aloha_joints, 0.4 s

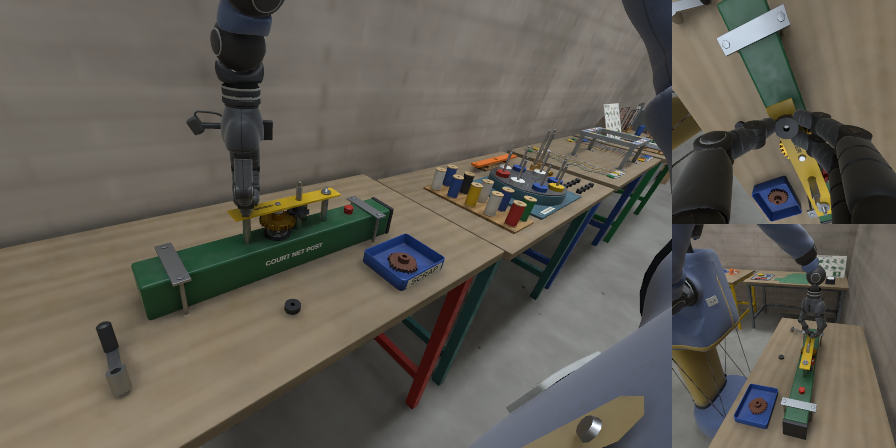R joints 140 15 -137 115 -44 31 -152, 674 -52 178, 0 -1 -100, 91 -42 0, 19, tips 0 -21 176, 15 21 177, -15 20 177. Torso joints 561. Camera 152 163 472, 65 -56 -51, -60 -80 11
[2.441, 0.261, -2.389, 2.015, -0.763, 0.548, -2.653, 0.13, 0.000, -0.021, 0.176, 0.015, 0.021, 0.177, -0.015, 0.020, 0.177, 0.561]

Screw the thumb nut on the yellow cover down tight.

[2.333, 0.343, -2.221, 2.000, -0.972, 0.502, -1.903, 0.03, 0.000, 0.009, 0.160, 0.015, -0.004, 0.167, -0.015, -0.001, 0.168, 0.562]
